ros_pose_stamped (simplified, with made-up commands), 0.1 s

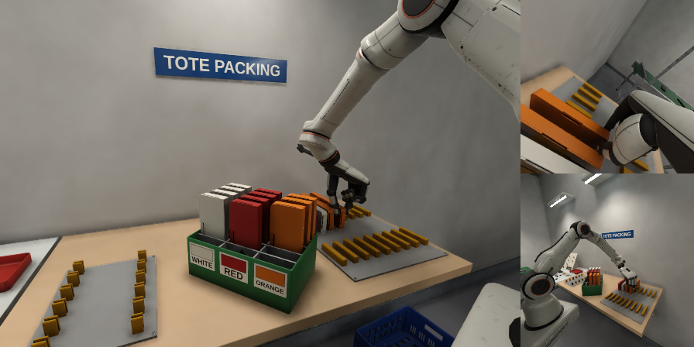R 595 -347 67, -1 -1 -100, -33 -94 1, 5, tips 21 47 177, 22 85 178, 9 62 105, -14 57 93, -30 56 84. Base. Camera 146 399 395, 74 -63 -24, -64 -77 2
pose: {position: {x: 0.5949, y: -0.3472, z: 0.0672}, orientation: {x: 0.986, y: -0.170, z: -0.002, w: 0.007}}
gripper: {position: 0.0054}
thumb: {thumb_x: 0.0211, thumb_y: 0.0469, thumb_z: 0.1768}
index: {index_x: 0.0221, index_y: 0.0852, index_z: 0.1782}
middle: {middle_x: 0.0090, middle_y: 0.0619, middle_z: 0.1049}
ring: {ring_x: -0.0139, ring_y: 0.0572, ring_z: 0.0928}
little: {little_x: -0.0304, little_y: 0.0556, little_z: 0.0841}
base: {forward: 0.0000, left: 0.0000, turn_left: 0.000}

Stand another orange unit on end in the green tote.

pose: {position: {x: 0.5950, y: -0.3473, z: 0.0673}, orientation: {x: 0.986, y: -0.169, z: -0.002, w: 0.007}}
gripper: {position: 0.0000}
thumb: {thumb_x: 0.0221, thumb_y: 0.0530, thumb_z: 0.1754}
index: {index_x: 0.0229, index_y: 0.0797, index_z: 0.1768}
middle: {middle_x: 0.0090, middle_y: 0.0608, middle_z: 0.1006}
ring: {ring_x: -0.0139, ring_y: 0.0569, ring_z: 0.0896}
little: {little_x: -0.0294, little_y: 0.0566, little_z: 0.0801}
base: {forward: -0.0001, left: 0.0000, turn_left: 0.000}
